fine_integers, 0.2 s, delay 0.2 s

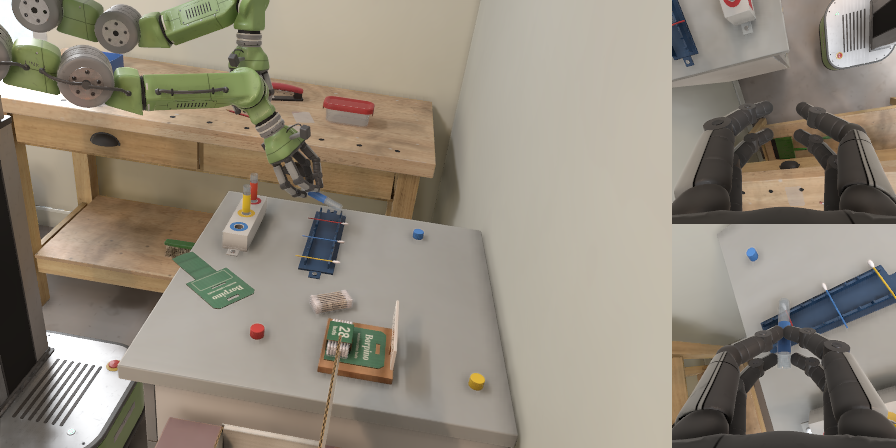R 691 46 90, 61 0 -79, -33 -91 -25, 0, tips 18 -7 146, 18 6 146, -18 15 146, -18 -15 146. L 495 245 176, 8 -14 -99, -97 22 -11, 25, tips 18 21 147, 18 -20 147, -18 -20 147, -18 20 147. Base. Camera 831 -1124 679, -5 87 -50, 99 13 11
69142,4638,8986,-27890,5997,-9589,0,1848,-697,14562,1842,626,14559,-1842,1456,14597,-1842,-1486,14632,49549,24508,17629,19244,-24369,2425,2502,1843,2069,14661,1842,-2034,14685,-1842,-2034,14685,-1842,2022,14687,0,0,0

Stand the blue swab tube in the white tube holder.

65448,135,11929,-22522,13973,-8953,0,1848,-522,14483,1842,299,14413,-1842,1043,14446,-1842,-1027,14434,49553,24504,17636,19222,-24395,2417,2555,1842,2063,14665,1842,-2069,14695,-1842,-2068,14695,-1842,2057,14697,-6,3,1
